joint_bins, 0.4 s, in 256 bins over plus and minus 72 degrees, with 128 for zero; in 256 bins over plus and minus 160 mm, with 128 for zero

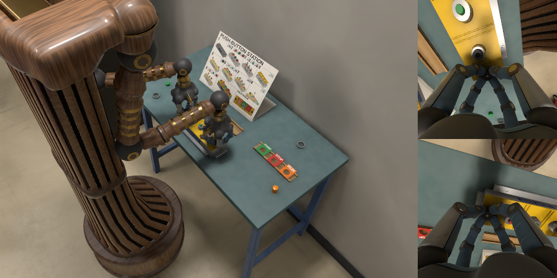R joints 18 -18 -4 122 -1 -104 -67, 388 -305 76, 0 1 -100, 60 80 1, 19, tips 0 -19 178, 19 0 178, 0 20 178, -20 1 178. L joints -46 -1 5 107 1 -106 63, 412 -50 77, 0 -1 -100, -93 -37 1, 19, tips 0 19 178, 19 -1 179, -1 -19 178, -19 0 179. Torso joints 638. Base. Camera -389 -1063 1458, 43 45 -78, 73 -68 1

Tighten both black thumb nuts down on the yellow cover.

141 127 118 128 125 129 198 5 128 128 128 128 128 128 128 128 128 128 128 128 129 128 127 128 127 127 57 5 128 128 128 128 129 128 128 128 128 128 128 128 128 128 128 128
